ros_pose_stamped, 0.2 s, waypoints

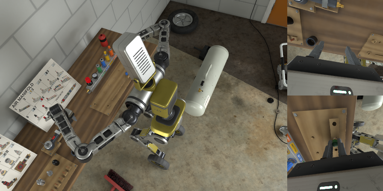R 325 -262 864, 0 0 -100, -99 -17 0, 16. L 399 375 958, 0 0 -100, 0 -100 0, 70. Base. Camera -395 591 2234, 32 -40 -86, -88 -46 -12
right_pose: {position: {x: 0.3252, y: -0.2621, z: 0.8640}, orientation: {x: -0.763, y: 0.646, z: 0.000, w: 0.000}}
right_gripper: {position: 0.0161}
left_pose: {position: {x: 0.3992, y: 0.3748, z: 0.9575}, orientation: {x: -1.000, y: 0.000, z: -0.001, w: 0.001}}
left_gripper: {position: 0.0696}
base: {forward: 0.0000, left: 0.0000, turn_left: 0.000}

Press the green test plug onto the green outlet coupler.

right_pose: {position: {x: 0.3404, y: -0.2508, z: 0.8926}, orientation: {x: -0.776, y: 0.630, z: -0.001, w: 0.000}}
right_gripper: {position: 0.0004}
left_pose: {position: {x: 0.3991, y: 0.3749, z: 0.9575}, orientation: {x: -1.000, y: 0.000, z: -0.001, w: 0.000}}
